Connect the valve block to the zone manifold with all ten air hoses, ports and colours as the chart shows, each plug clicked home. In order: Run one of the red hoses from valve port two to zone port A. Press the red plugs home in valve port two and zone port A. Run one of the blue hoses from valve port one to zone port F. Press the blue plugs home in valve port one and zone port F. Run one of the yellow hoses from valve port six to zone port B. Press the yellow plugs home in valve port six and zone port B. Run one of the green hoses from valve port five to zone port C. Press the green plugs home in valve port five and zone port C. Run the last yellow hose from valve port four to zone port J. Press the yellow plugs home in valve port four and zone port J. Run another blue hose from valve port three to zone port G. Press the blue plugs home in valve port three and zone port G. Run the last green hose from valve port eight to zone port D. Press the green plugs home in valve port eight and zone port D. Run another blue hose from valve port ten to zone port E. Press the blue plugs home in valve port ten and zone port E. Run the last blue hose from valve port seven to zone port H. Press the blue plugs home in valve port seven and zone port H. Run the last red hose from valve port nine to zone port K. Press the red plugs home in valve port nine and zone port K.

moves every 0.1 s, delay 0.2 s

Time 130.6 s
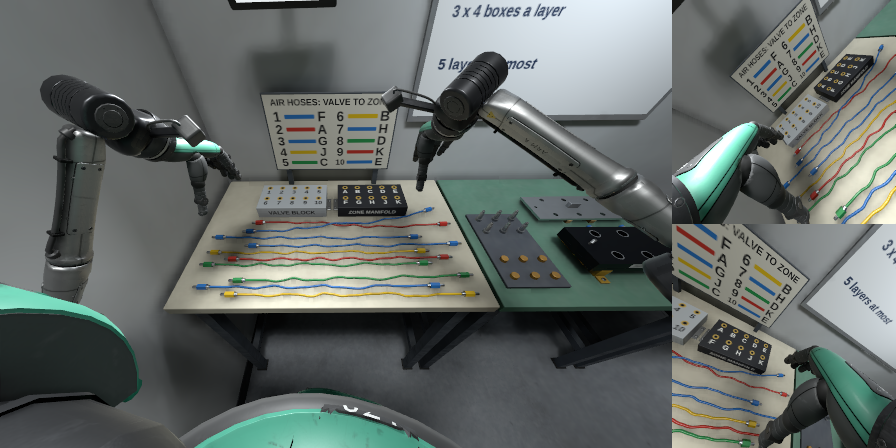C546 R548569360500600500522500598096t515488623i521606624m504606625r487607622l472604602e599546277 L442569343500600499477499403096t515512623i521394624m504394625r487393622l472396602e403581272 E513544

hold
B502499502
B508497507
B516494513
B523492520
B530490525
B535488530
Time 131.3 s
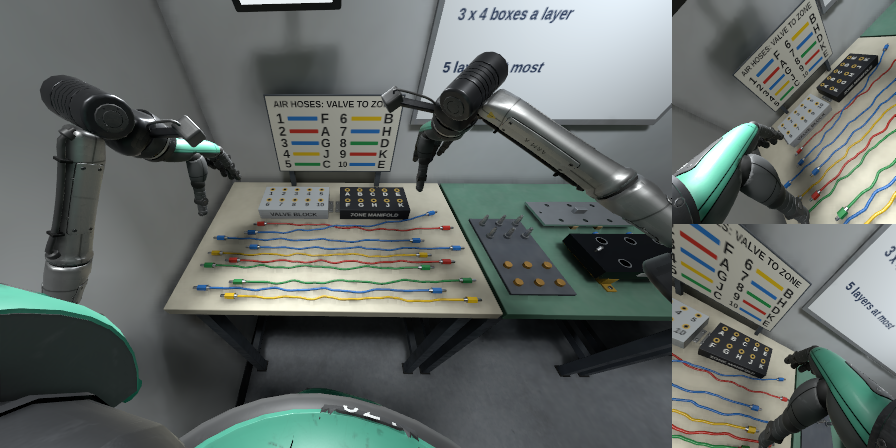C546 R548568360500600500522500598096t515488623i521606624m504606625r487607622l472604602e599546275 L442569343500600500477500403096t515512623i521394624m504394625r487393622l472396602e403581273 E513544

B538487532
B539487534
B538487533
B536487531
B532489527
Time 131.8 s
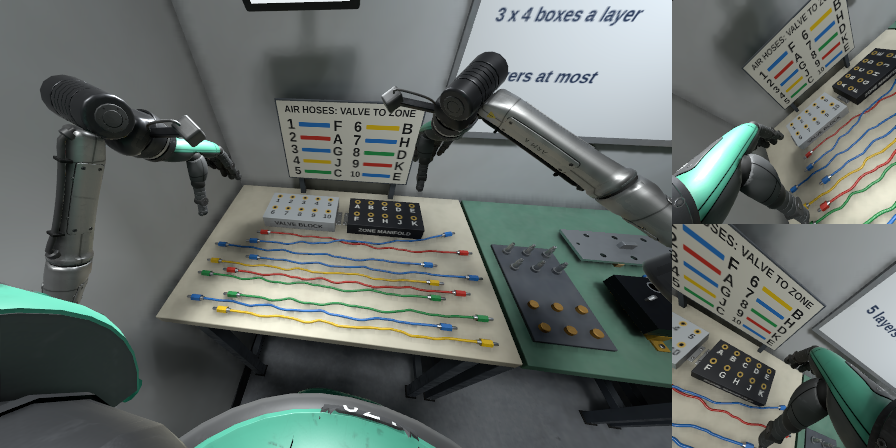C546 R548569360500600500522500598096t515488623i521606624m504606625r487607622l472604602e599546276 L442569343500600499477499403096t515512623i521394624m504394625r487393622l472396602e403581272 E513544

B526491523
B519493517
R498498497 L498499497 B511496510
hold
hold
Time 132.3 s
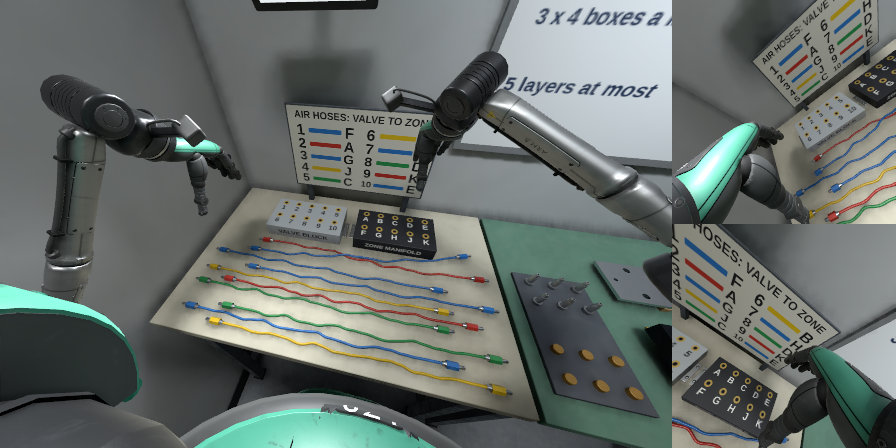C546 R548569360500600499522501598096t515488623i521606624m504606625r487607622l472604602e599546276 L442569343500600499477499403096t515512623i521394624m504394625r487393622l472396602e403581272 E513545

hold
hold
hold
hold
R500501500 L500501500
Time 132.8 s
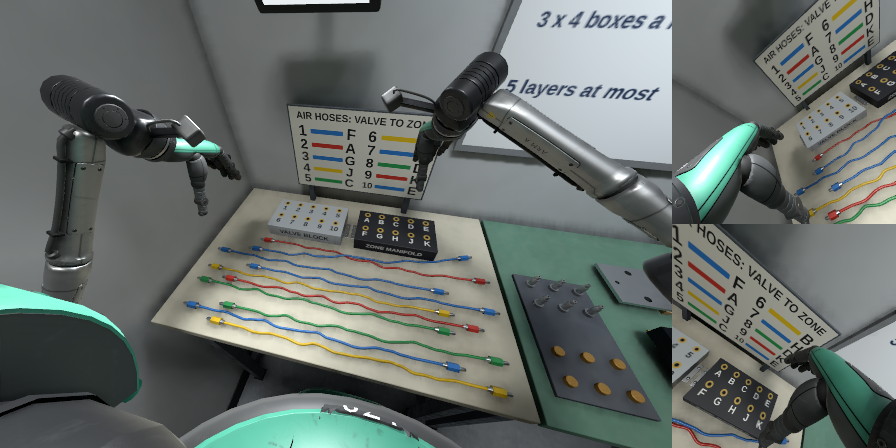C546 R548569360500600500522500598096t515488623i521606624m504606625r487607622l472604602e599546277 L442569343500600499477500403096t515512623i521394624m504394625r487393622l472396602e403581272 E513544

Re500496498 Le501496494
Re500492496 Le501493489
Re500488495 Le501489486
Re500489495 Le501489485
Re500489495 Le502488485
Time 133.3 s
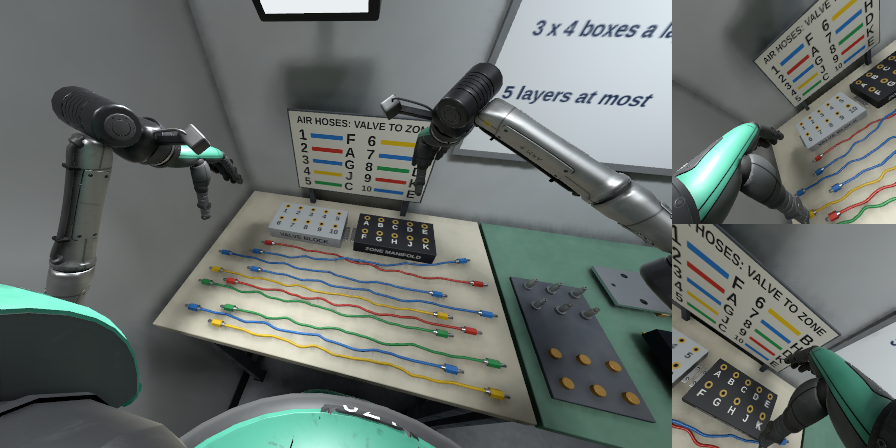C546 R549573361500600500521500598096t515488623i521606624m504606625r487607622l472604602e600547276 L442573344500600499477500403096t515512623i521394624m504394625r487393622l472396602e404583270 E513544

R500500500e500490496 L500500500e502489487
Re500492497 Le501491490
R500500500
hold
hold
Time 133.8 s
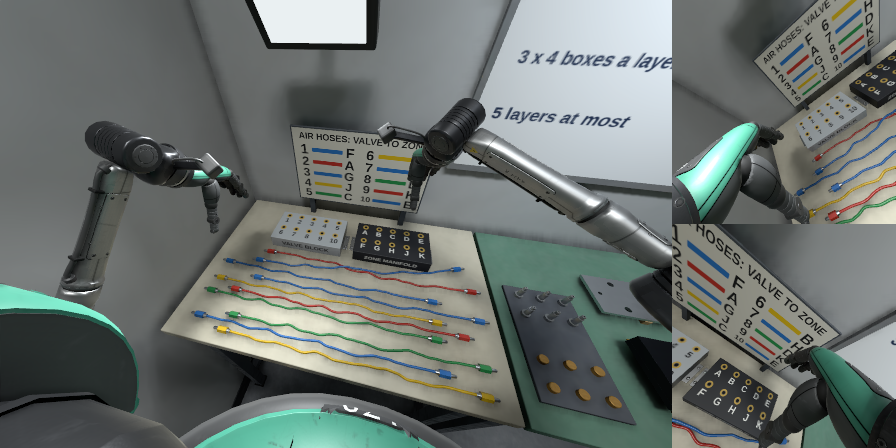C545 R549581363500600500522500598096t515488623i521606624m504606625r487607622l472604602e600551276 L443581345500600499477499403096t515512623i521394624m504394625r487393622l472396602e405586266 E513544

R500499500
hold
hold
E496499
E480493
L500499500 E459486
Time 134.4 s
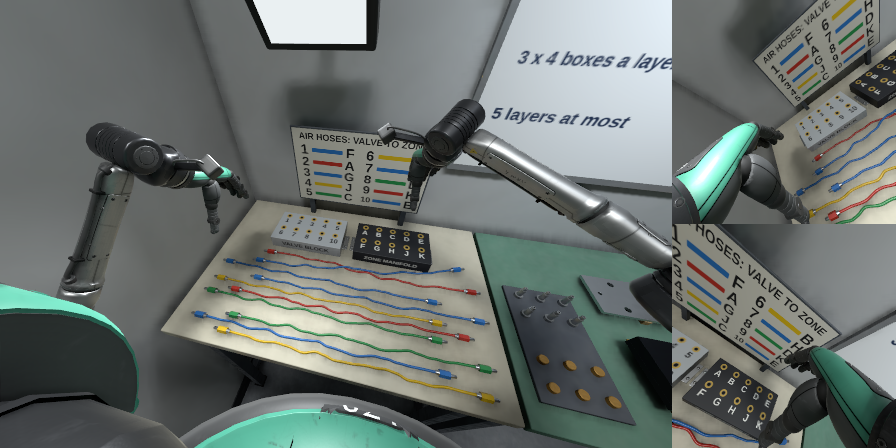C545 R548581363500600500521500598096t515488623i521606624m504606625r487607622l472604602e600550276 L442581345500600499477499403096t515512623i521394624m504394625r487393622l472396602e405586265 E513544

E447481
E455484
hold
hold
hold
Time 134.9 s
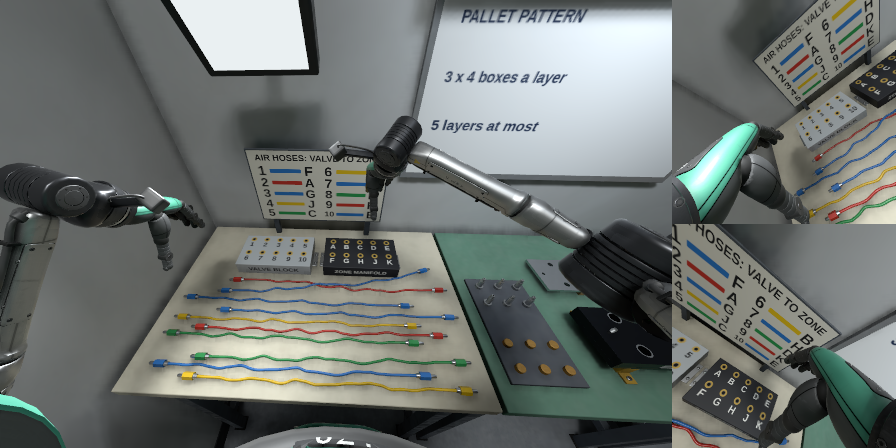C541 R521582368500600500501500600096t515488623i521606624m504606625r487607622l472604602e588552294 L420582329500600499498499400096t515512623i521394624m504394625r487393622l472396602e399588244 E501540

hold
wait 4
Li501500500r500513502l500503502
Li502500500m501500500r501546492l502524507
Lm502500500r502561468l506556494
Li502500500r502551450l507561465
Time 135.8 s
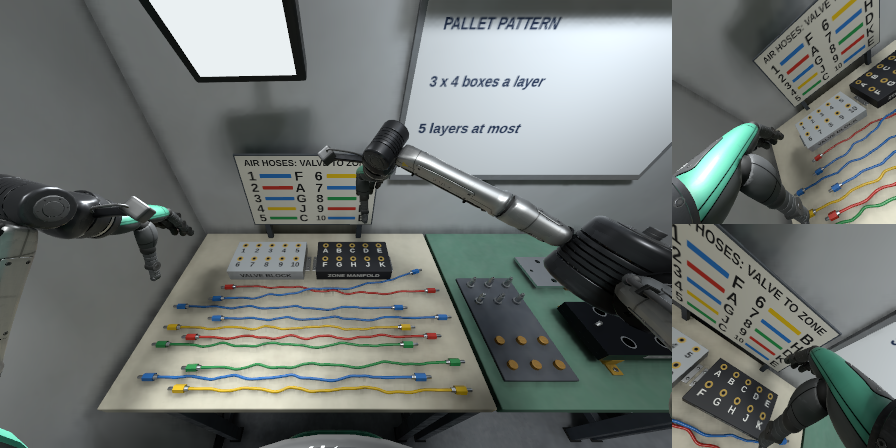C541 R519582368500600500500500600096t515488623i521606624m504606625r487607622l472604602e587552295 L419582328500600499499499400096t515512623i522395624m504394625r488410623l472402606e399588243 E500540

Lr501521456l504539454
Lr501505475l502511464
Ll500500488
Lr501500496l501500498
Lr500500498l501500498
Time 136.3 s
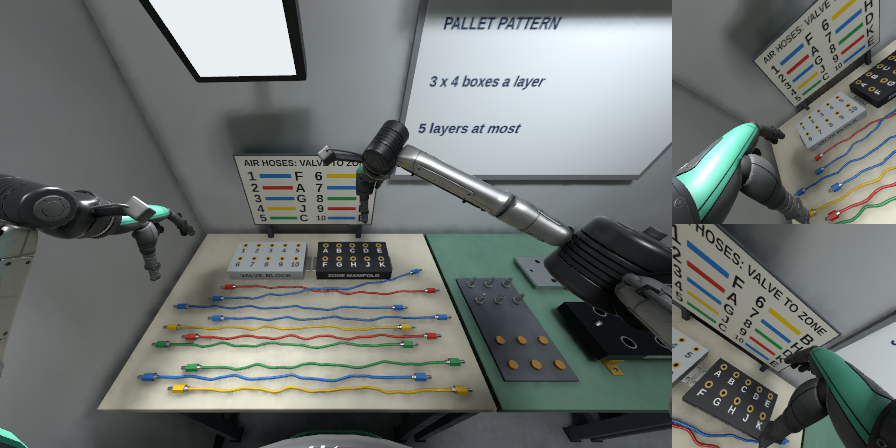C541 R519582368500600500500500600096t515488623i521606624m504606625r487607622l472604602e587552295 L419582328500600500499500400096t515512623i524395624m506394625r490460568l478462563e399588243 E500540

Ri501500500r500487501l500497502
Ri502500500m501500500r500460494l502476507 Lr500500499
Rm502500500r502439468l506444494
Ri502500500m502500500r503448451l507439465 Ll500499499
Rr502475452l505461454
Rr501495473l502489464
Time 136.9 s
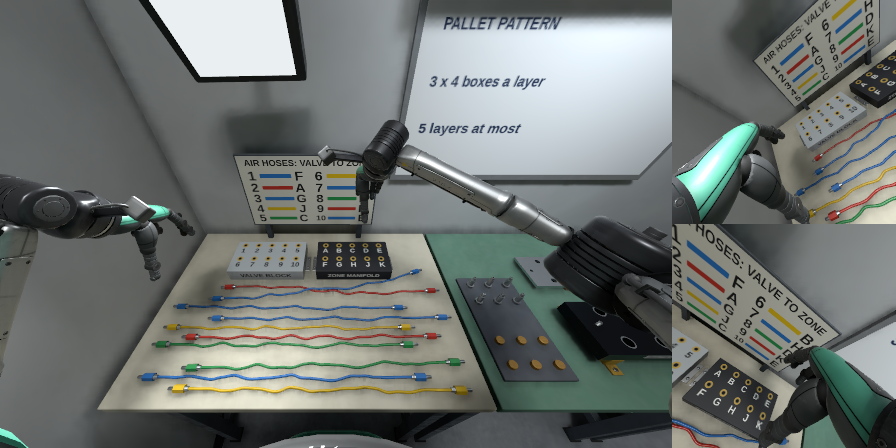C541 R519582368500600500500500600096t515488623i523605624m505606625r488553604l475562606e587552295 L419582328500600499499500400096t515512623i524395624m506394625r490460566l479462561e399588243 E500540

Rl500500488
Rl501500497
R499500500500500501500l501500498
R496501500500500503500
R491503500499500507500
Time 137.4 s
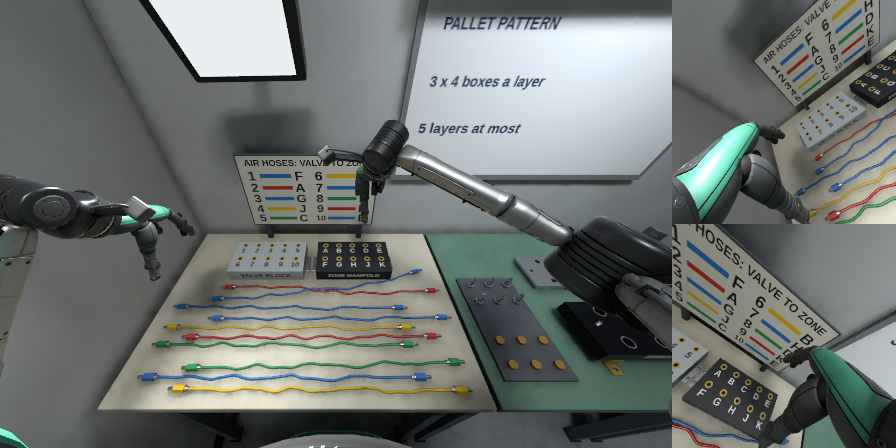C541 R519582368500600500500500600096t515488623i524605624m506606625r490540567l479538563e587552295 L419582328500600499499500400096t515512623i524395624m506394625r490460566l479461560e399588243 E500540

R485505500498501512500
R479506500497502517500l500501499e499507497
R474506500497503522500e500509496
R470504500495504527500e500513494
R467503500494505532500e499518493
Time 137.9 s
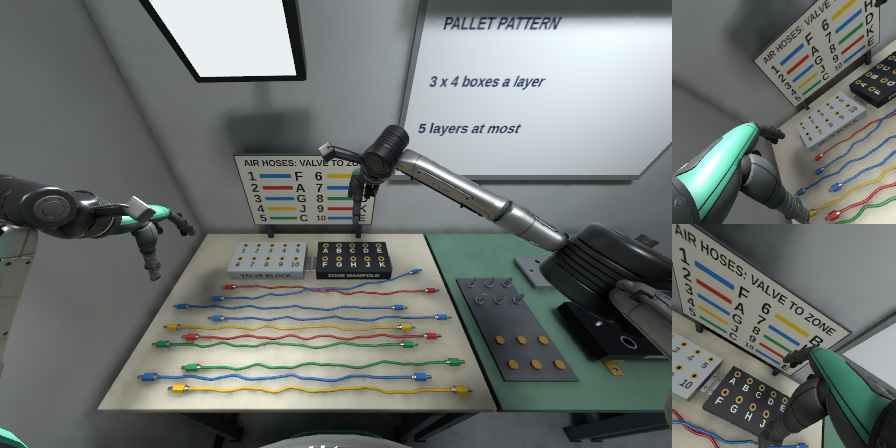C541 R511585368480598497501504600096t515488623i524605624m506606625r490540566l479539560e587556294 L419582328500600500499500400096t515512623i524395624m506394625r490460566l479461560e399588242 E500540

R465496500492507537500e500519491
R466491500489510542500e500521490
R467482499486512547500e501522488
R470471496482513553500e502523486
R476457492477513559500e503524483
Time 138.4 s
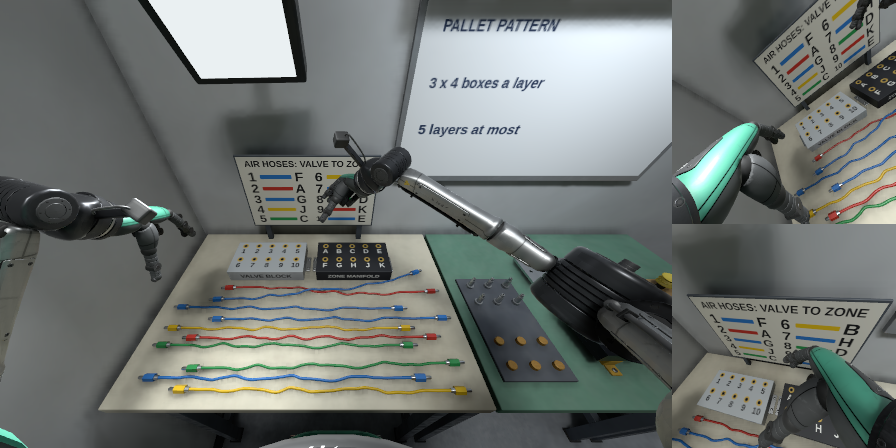C541 R489581368419558491507525597096t515488623i524605624m506606625r490540566l479539560e586566290 L419583328500600499499499400096t515512623i524395624m506394625r490460566l479461560e399588242 E500540

R487446490470513565500e504524481
R502439491464512569500e505523479
R520439495458510572500e506523477
R538447501454508574500e506522475
R554463507452507575500
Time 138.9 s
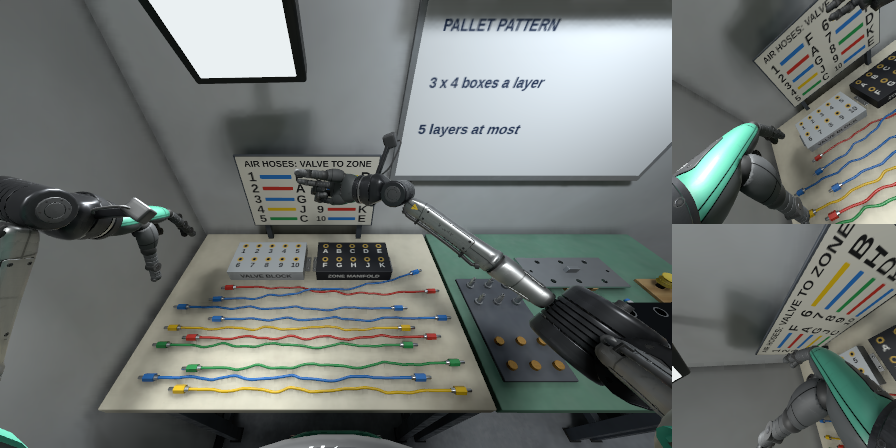C541 R483553365409460507478564574096t515488623i524605624m506606625r490540566l479539560e588577281 L419583328500600500499500400096t515512623i524395624m506394625r490460566l479461560e399588242 E500540

R565483512451507575500
R569505512451507575500e504521471
R568526509452507574500e503519471
R563545503453508571500e503517471
R554559495455510568500e503515471
